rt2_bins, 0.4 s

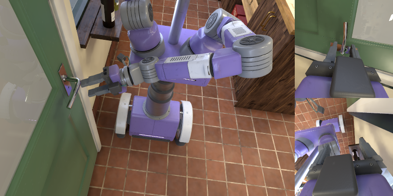R 134 -285 1241, 0 0 -100, 0 -100 0, 94. L 360 -295 1036, 26 -91 -32, -5 -34 94, 42. Camera 758 -108 1628, -55 2 -83, -10 99 9

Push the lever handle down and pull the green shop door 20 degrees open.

0 128 128 128 128 128 128 0 141 96 119 128 128 129 141
